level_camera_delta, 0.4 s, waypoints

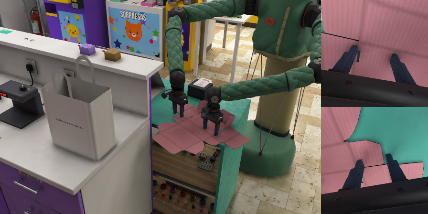R 99 970 1496, 5 100 -6, -62 8 78, 46. L 262 981 1352, 0 100 0, -62 0 78, 68. Base. Camera 996, 0 53 85, 100 0 0

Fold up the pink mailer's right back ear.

R502514492501500501500 L501514501500500500500 B500500501
